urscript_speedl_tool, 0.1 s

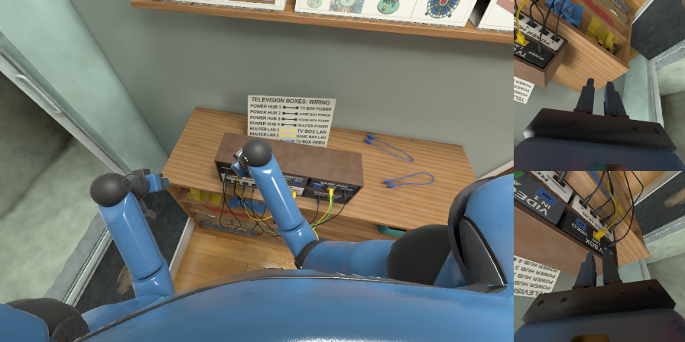R -54 620 397, -24 89 38, -71 11 -70, 17. L -314 602 324, 3 85 53, -97 14 -17, 22. Base. Camera 833, 0 85 53, 100 0 0

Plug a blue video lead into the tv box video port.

speedl(in_tool([0.047, -0.070, -0.046, -0.26, -0.29, -1.04]), a=5) # right
rq_move(210) # right
speedl(in_tool([0.000, 0.000, 0.000, 0.00, 0.00, 0.00]), a=5) # left
rq_move(196) # left
set_base([0.000, 0.000, 0.00])
